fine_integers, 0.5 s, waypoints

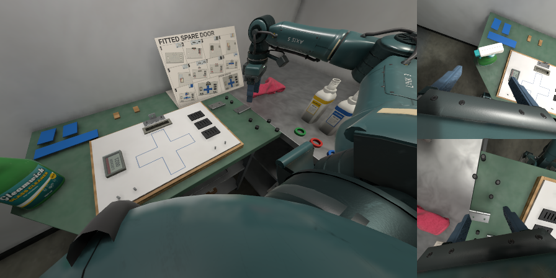R 433 -455 109, -11 -6 -99, -47 88 0, 72. L 396 302 309, 46 7 -88, 14 -99 -1, 105. Base. Head -31 49. Camera 96 -40 419, 56 -34 -76, -52 -86 0
43317,-45522,10893,7323,-29262,419,7202,39631,30195,30942,-30040,-2038,-7433,10483,0,0,0,-5436,8635

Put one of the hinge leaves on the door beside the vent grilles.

48605,-47329,5730,1117,-28742,186,9602,39633,30187,30944,-30042,-2036,-7428,10483,5,-5,4,-5434,8635
